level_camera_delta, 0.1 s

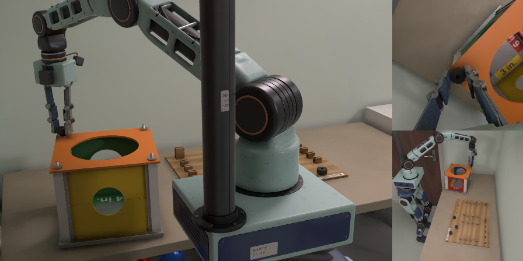R -380 455 1351, 0 100 1, 93 1 -36, 30. Base. Camera 696, -1 33 94, 100 2 0

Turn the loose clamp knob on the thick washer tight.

R499502496499558500470 B500500500
